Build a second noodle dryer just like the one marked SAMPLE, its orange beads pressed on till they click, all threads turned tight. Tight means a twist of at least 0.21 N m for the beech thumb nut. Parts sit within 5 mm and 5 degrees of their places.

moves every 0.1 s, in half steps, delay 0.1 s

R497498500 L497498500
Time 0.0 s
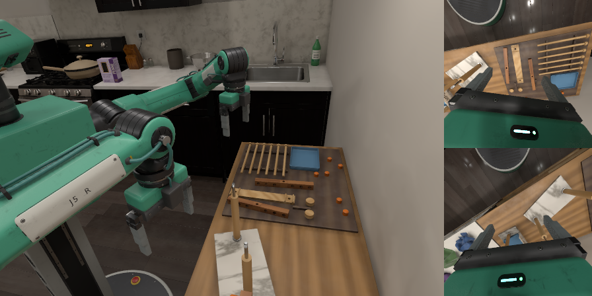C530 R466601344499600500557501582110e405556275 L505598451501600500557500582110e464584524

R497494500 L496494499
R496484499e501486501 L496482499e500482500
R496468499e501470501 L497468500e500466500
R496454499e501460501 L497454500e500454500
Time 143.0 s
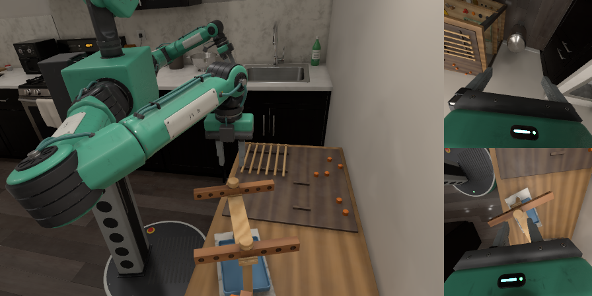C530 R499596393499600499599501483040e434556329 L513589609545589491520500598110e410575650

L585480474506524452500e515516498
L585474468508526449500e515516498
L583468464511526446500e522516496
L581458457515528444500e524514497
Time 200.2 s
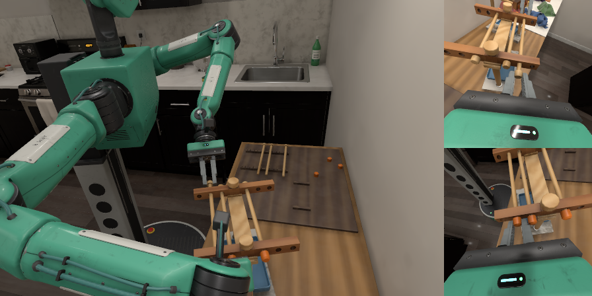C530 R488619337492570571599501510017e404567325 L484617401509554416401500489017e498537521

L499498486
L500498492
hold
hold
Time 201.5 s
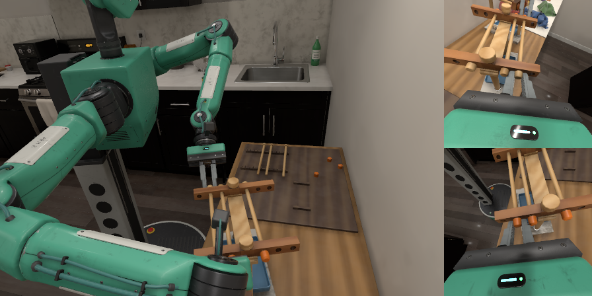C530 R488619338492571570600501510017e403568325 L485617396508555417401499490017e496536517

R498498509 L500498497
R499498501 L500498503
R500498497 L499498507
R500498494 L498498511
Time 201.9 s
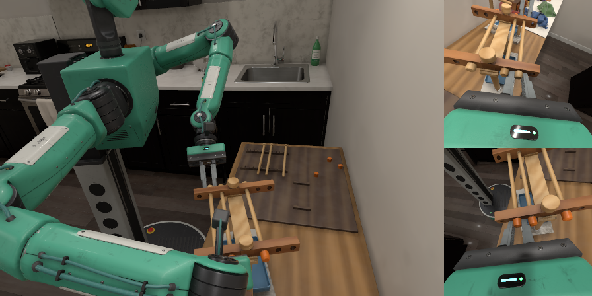C530 R488619338492570571599501510017e404568325 L485617396509554417401500490017e497536518

R498496493
hold
hold
R498498496 L499498507
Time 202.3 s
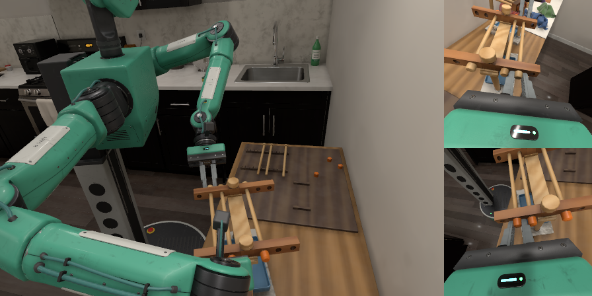C530 R488620338492570571599501511017e404568325 L485617396509554416401500489017e497537518

R497498500500500500510 L499498504500500500510e501506499
R497498500500500500506 L497498503500500500506e501506499
hold
hold
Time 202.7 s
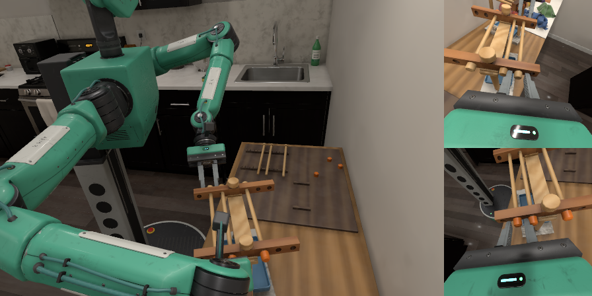C530 R488620338492570571599501511023e404567325 L485617396509554416401500490027e497538519

R497496503
hold
hold
hold
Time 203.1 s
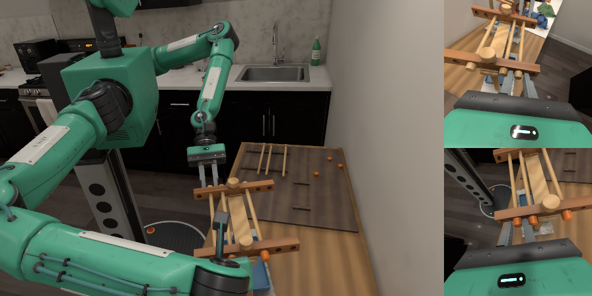C530 R488620338492570571599501511023e404567325 L485617396509554416401500489023e497538519

R499496501 L499496504
R498488496 L497492513
R499476489 L497488524
R499462486 L501490541
R504450490499498499500 L508494558500502500503
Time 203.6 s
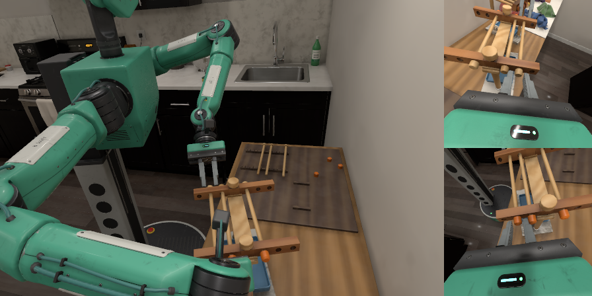C530 R488617336492570571599501511023e404567325 L485616399509554416401500490023e498537521

R510442506494496498500 L516504576500504500500
R520440529489494498507 L528512589500506500500
R534452555483490495500 L537522600500508500500
R547466577477484493500 L542528607500508500500
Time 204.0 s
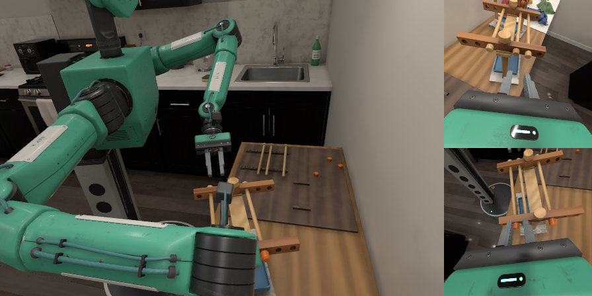C530 R492605338491574567599500514030e406567325 L490617416506554416400500492026e502538536

R556484593471480490500 L545532609499508501500
R561498600468480491500 L545532609499508501500
R563508601468480491500 L543534608500508500500
R563510601467480489500 L542532607500508500500
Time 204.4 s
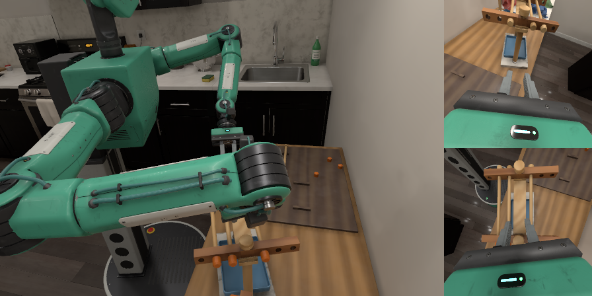C530 R506604360487588545595499530030e421563326 L501626441501553415400500499026e503547566

R563510601468480488500e592472520 L543532608500508500500
R564510602468480488500e599466527 L545532609500510500500
R565508601471482485500 L545532609500510500500
R565510601472482483500 L545532609500508500500e471526578
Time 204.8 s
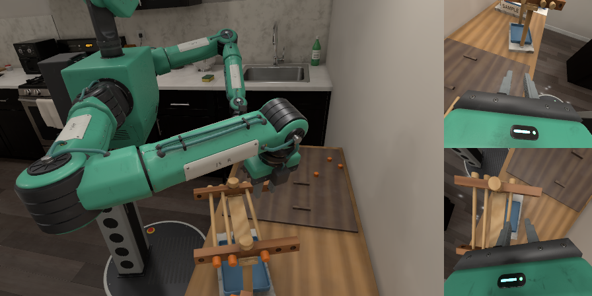C530 R518606378489596524591500542030e436559329 L509632461496553416400500505026e500552582

R565514601471480482500 L543532608500508500500e470524570
R565518601472480480500 L546532608500508500500e468524566
R565526598475480480500 L546532608500508500500e469526558
R564536594475482480500 L546532608500508500500e470528551
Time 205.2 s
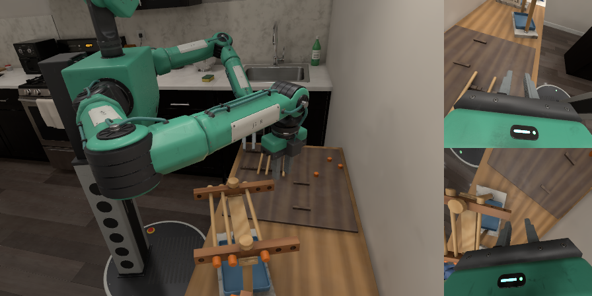C530 R535611401501600501583499556030e462552342 L520640487490553416401500511026e492558602

R562548593475482480500 L544532606500508500500e474524541
R561556591475482480500 L543534608500508500500e477528535
R563556591478482480500 L546530608500508500500e482526527
R562556590479482479500e551510551 L544532606500508500500e483536522
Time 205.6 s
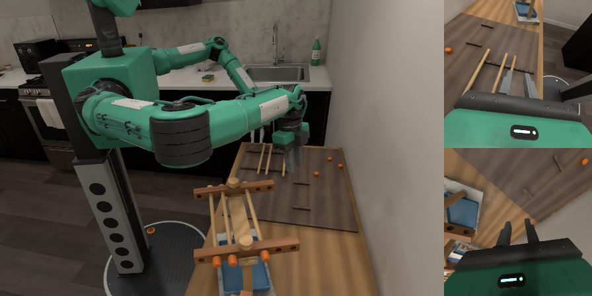C530 R549622420516597484574499567030e482552358 L530647510486553416401500517026e486563610

R562556590479482479500e577522598 L541530598500508500500e484544518
R563554591477484477500e574522606 L536526589500506500500e491540510
R564554594480484474500e566526609 L528520571500506500500e499526499
R563556591483482474500e556534609 L520516550
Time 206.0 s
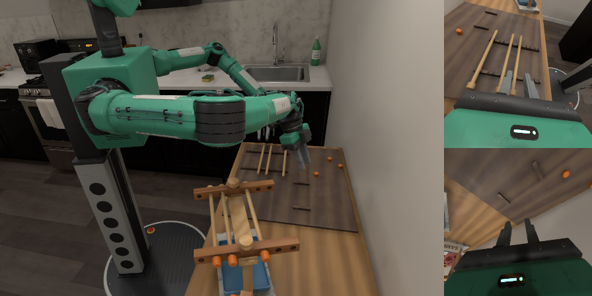C530 R563634439534590472565499576030e497556379 L538653529481553417402499522026e483571613

R563554588482482476500e547540609 L510504522
R563554588482482476500e541544614 L500500506
R559550584484482475500e533542610
R553544576485484478500
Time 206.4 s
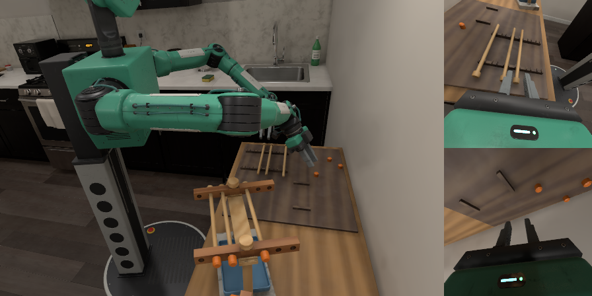C530 R576646458552579467554499584030e506564402 L540654532481553417403500522026e483571614

R542534558488488484500
R529524539492492488500
R515512516
R504502501500498497500
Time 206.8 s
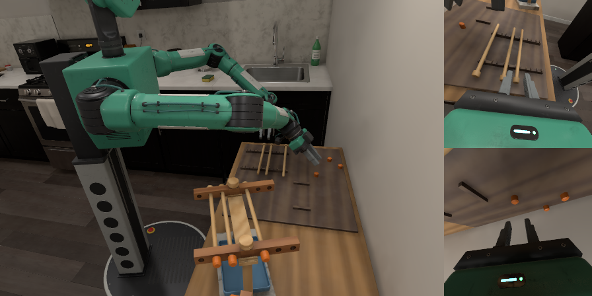C530 R583651468561572466549501587030e508570415 L540654532481553417403499522026e483571614

R500498494
hold
hold
hold
R497498495 L500498497
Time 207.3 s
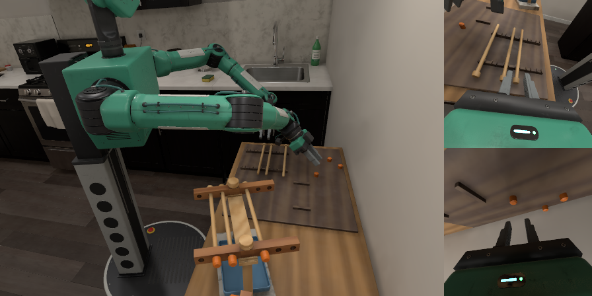C530 R584651468561572466548500588030e508570415 L540654532481553417403500522026e483571614

R497498492 L498498496
R498498493 L498498496
hold
hold
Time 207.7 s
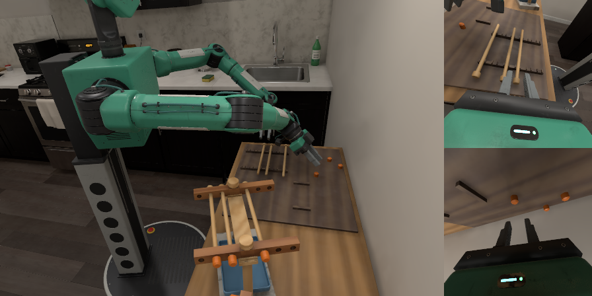C530 R584652467561572466548500588030e508570414 L540654532481553417403500522026e484571613

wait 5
R499500499 L497500497
R499512499 L497510497
R498526496 L497524497
R498536496e501526517 L497534497500502500500
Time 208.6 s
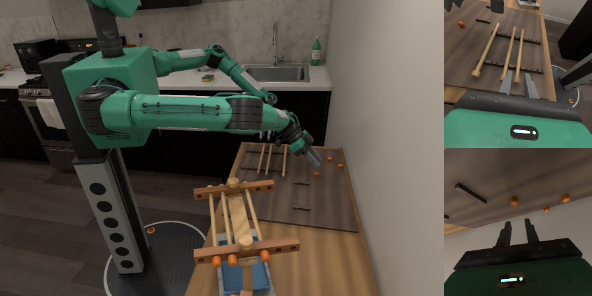C530 R584653467561572466548500588030e508571414 L540656532481553417403500522026e484572613

R500540497e500526518 L497536497
R499540499e500532518 L497530497
R497536497500502500500e498530517 L497520497
R497526497 L499508499
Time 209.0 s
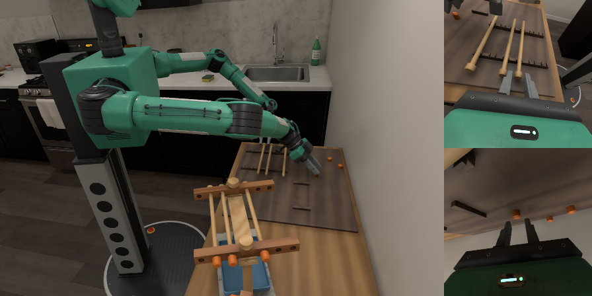C530 R584662467561572466548501588030e508576417 L540663532480553417403499523026e485577611

R500518497
R500508497
hold
hold
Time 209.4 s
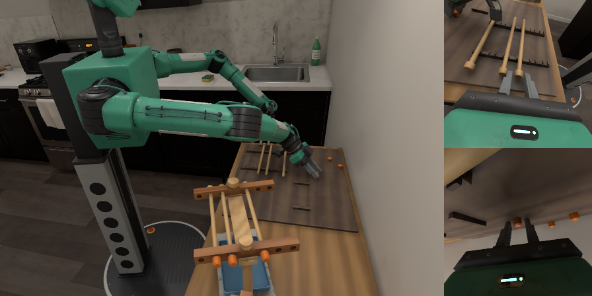C530 R584666467561572465549501587030e507579418 L540664532480553417403499523026e485578610

R496498499500500500470 L497498497500500500474
hold
hold
hold
hold
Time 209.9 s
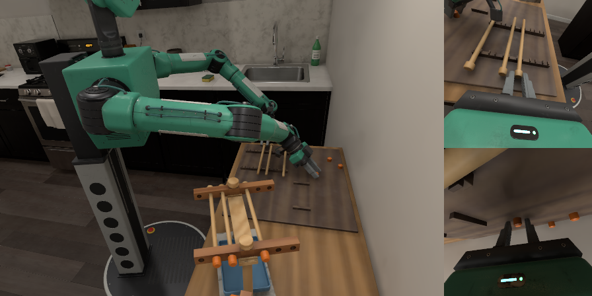C530 R584666467561572465549501587030e507579418 L540664532480553417403499523017e485578610

hold
hold
hold
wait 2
R498484496 L497484497
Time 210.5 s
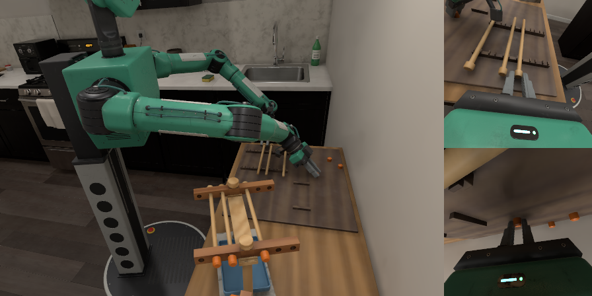C530 R584666467560572465549501587017e507579418 L540664532480553417403499523017e485578610

R495470490501500501500 L495468493
R487456472506504505500 L492456482501498499500
R476452452509510511500e497466444 L484452467501496499500
R463452427514514518500e491460420 L477450448500492500500
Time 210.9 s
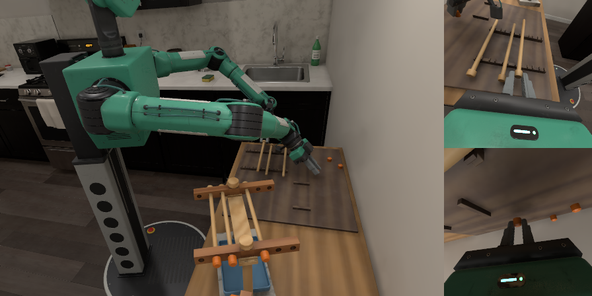C530 R581658462557575466552500586017e507573410 L538656528482553417402500522017e484573613

R455454406518518524500e481458401 L471450434499490501500e501466501
R448456393521522527500e472466387 L469454427499490501500e503468497
R445456390523522528500e462474389 L467454423499490499500e509470492
R443458390523522531500 L466456424499490499500
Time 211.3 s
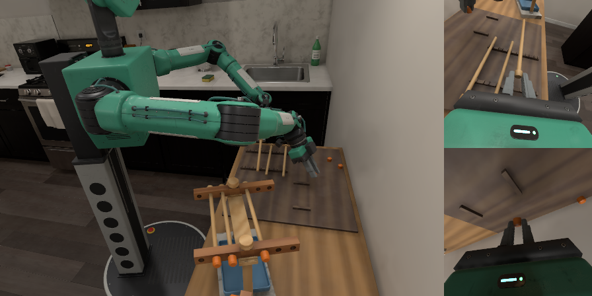C530 R572650444540587470562498578017e503566393 L533648516487553416401499515017e484567613

R444456389523522531500 L466454424500490500500
R443456390526522528500e442482400 L466456424500490500500
R444454391527522527500 L467456423500490500500
R446452393528522525500 L466456424499490499500
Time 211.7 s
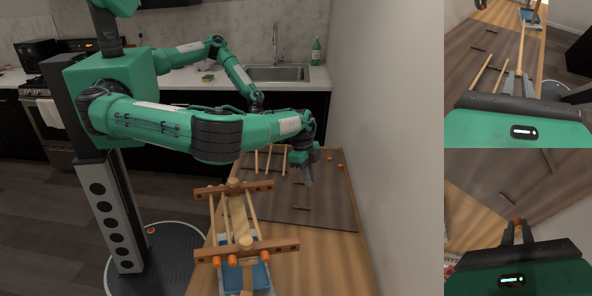C530 R561641422518597483574498568017e492562369 L526639499493553415400500508017e486561611

R444452391530524524500 L466456424499490499500
R446454393531524522500e425498422 L467456425500488500500
R447452394531522522500e422498431 L467456425500490500500
R447452394530522521500e423500439 L466456424500490500500
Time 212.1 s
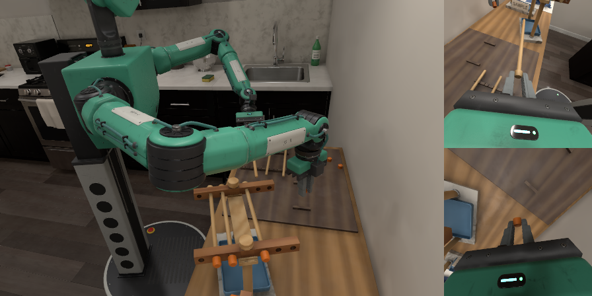C530 R549631400501600503584498554017e475561350 L520630483500553415400500500017e490554604

R447454397531522519500e426506448 L466460427499490501500
R449446398532522518500e426504453 L469456430499490499500
R449448398534520516500e433504461 L469462438499490499500
R450448399533520514500 L476468452499492499500
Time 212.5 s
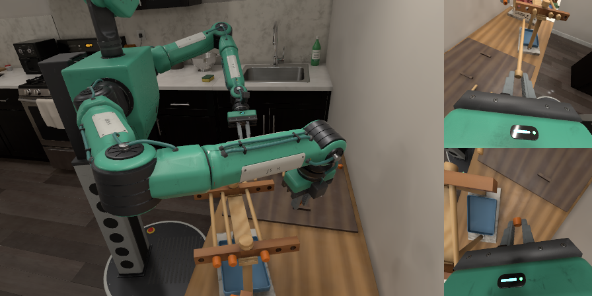C530 R537620375489595530593498538017e453561335 L513621466507552415400500492017e495543590

R452448401535522512500 L484478467
R452454398535522512500 L492488485500498500500
R452464398533522511500
R455480403532520509500 L497498503
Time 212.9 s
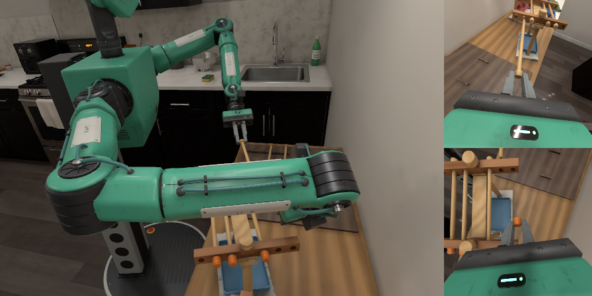C530 R529612356489585552597498524017e443562331 L511618461509552415401500489017e496540586

R460494413530518508500
R469506432523514507500
R477510453517510505500 L499498501
R487506478
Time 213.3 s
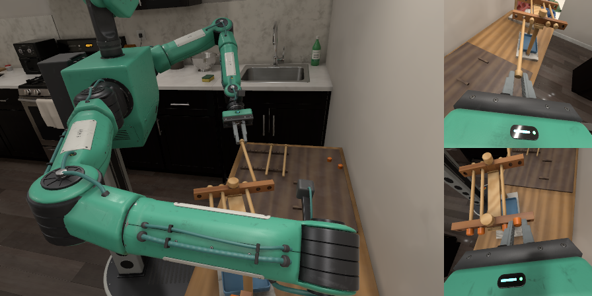C530 R521611339492572569599500511017e437565329 L510618461509552415401500490017e496540586

R494500495501502501500
hold
hold
hold
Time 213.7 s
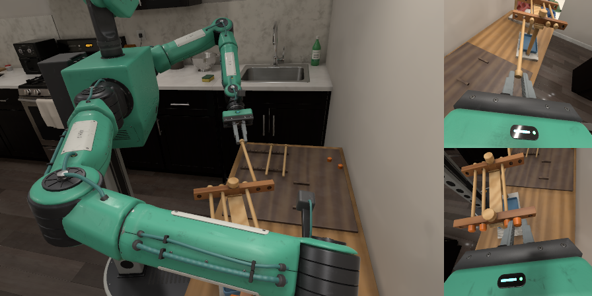C530 R520612337493570571600501510017e436565329 L511618461509552415401500490017e496540586

hold
R498498506
L499498504
R498496506
hold
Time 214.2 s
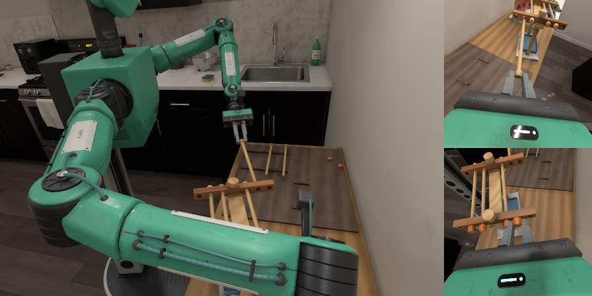C530 R520612338493570571600501510017e436565329 L511618461509552415401500490017e496540586

hold
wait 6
L497498495
L498496487497498500500
L499496480
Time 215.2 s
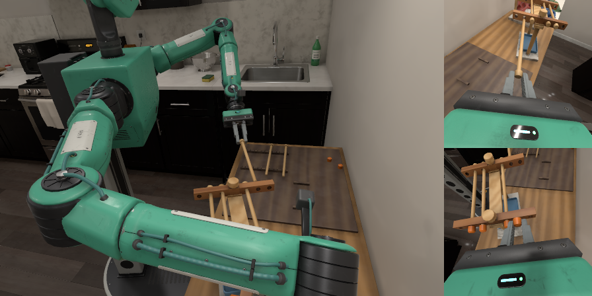C530 R520612338493570571600501510017e436565329 L511618461509552415401500490017e496540586

L500498479
L500498482
L499498489
L498498496
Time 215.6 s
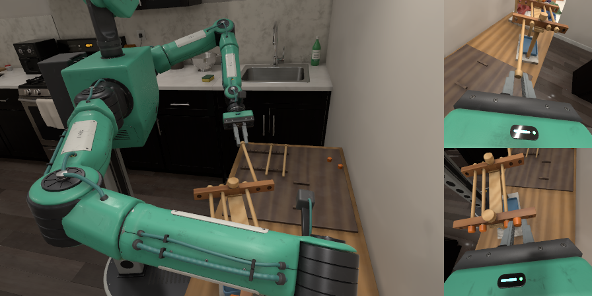C530 R520612338493570571600501510017e436565329 L511618456509551415401499489017e498541581

L497498500
hold
hold
R497502503 L499498489
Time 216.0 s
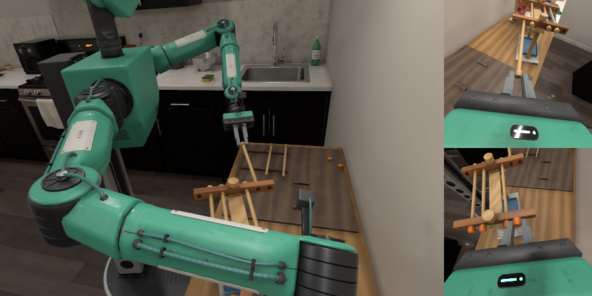C530 R520612338493570571600501510017e436565329 L511618455509551415401500489017e498541581

R497506503 L501498472
R497510503 L504498450
R499512504e509496502 L505498435
R499514504 L505498419
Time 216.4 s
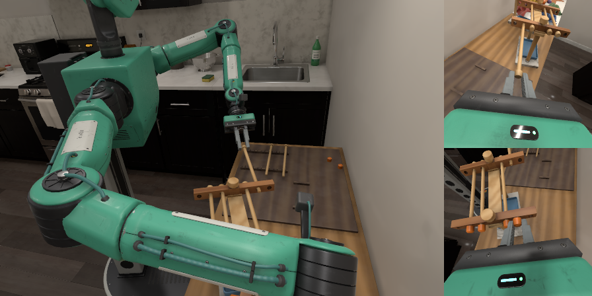C530 R520614338493570571600501510017e436566329 L512618448509551415401499489017e500541575

R499514504 L506498412
R498514506 L507500407
R496510507 L507498407
R496508507 L505496413
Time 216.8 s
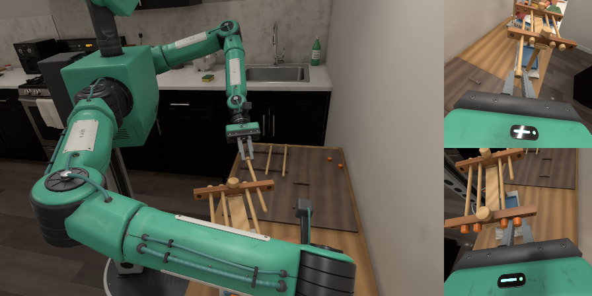C530 R520617339493570571600501510017e436566329 L514618426509552415401499489017e504541552

R496506507 L505496422
R496504507 L505496440
R498502506 L502498459
L500498482
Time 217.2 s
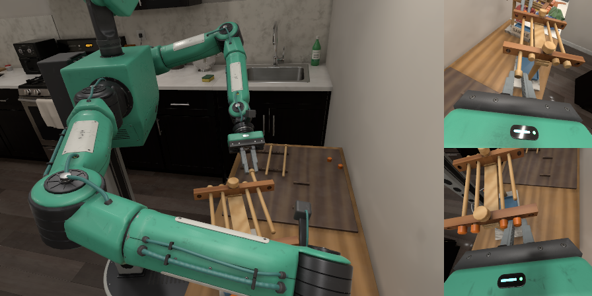C530 R520619340493570571600501510017e436566329 L515617412509552415401499489017e503541538

hold
hold
R497498503
hold
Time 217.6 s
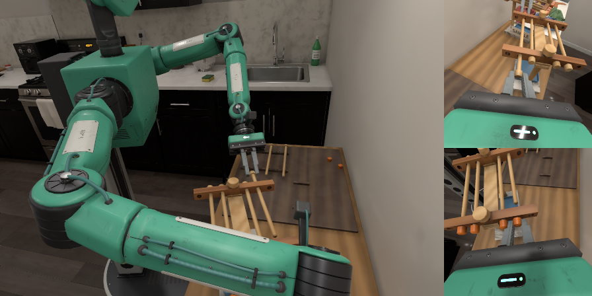C530 R520619340493570571600501510017e436566329 L516617411509551415401499489017e503541537

hold
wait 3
R497496503499500499500 L499496499501502499500
L500496494
R497498503 L499496489
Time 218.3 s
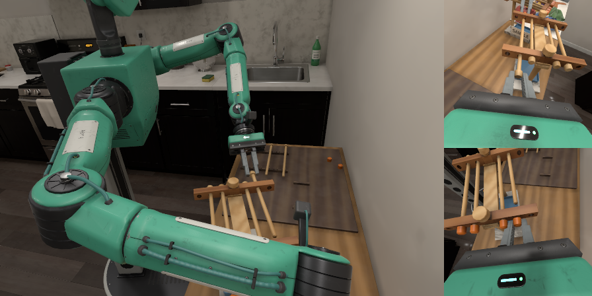C530 R520619340493570571600500510017e436566329 L516617411509552415401500490017e503540536

L499496486500502500500
L501496484
L501498487
R497496503 L499498489
